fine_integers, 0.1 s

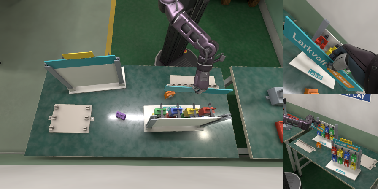R 401 -497 280, 2 -1 -100, 80 -60 2, 0, tips 13 33 105, 19 46 105, 5 45 106, -8 33 50, -17 32 45. Base. Camera 438 -897 920, -25 23 -94, 59 80 4
40109,-49717,28003,28012,13913,231,13,1251,3305,10451,1938,4621,10504,490,4535,10590,-789,3323,4958,-1683,3219,4520,0,0,0

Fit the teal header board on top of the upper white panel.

41807,-52867,30843,27944,13880,267,0,1380,4786,9863,1844,3996,10256,449,3787,10238,-812,3355,4974,-1625,3206,4530,2,9,-1
